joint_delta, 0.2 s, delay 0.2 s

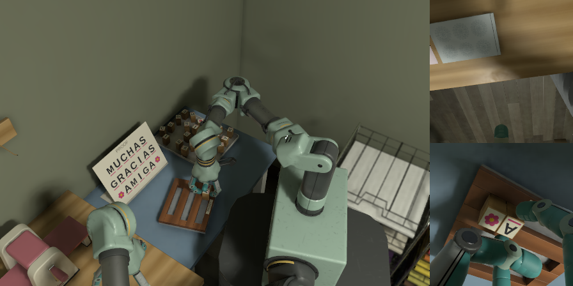R joints 87 51 -83 139 -127 116 141, 336 -207 55, 0 0 -100, 2 100 0, 36, tips 0 27 106, 22 12 147, -22 13 147. L joints 126 47 -100 111 -102 120 -67, 411 226 248, 0 0 -100, 0 -100 0, 142, tips 0 82 147, 71 -41 147, -71 -41 147. Torso joints 257. Base. Camera 119 580 1161, 16 -66 -73, -97 -23 0

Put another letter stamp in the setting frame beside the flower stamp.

R524508516493526518493499t500500500i500500500m500500500 B500500500
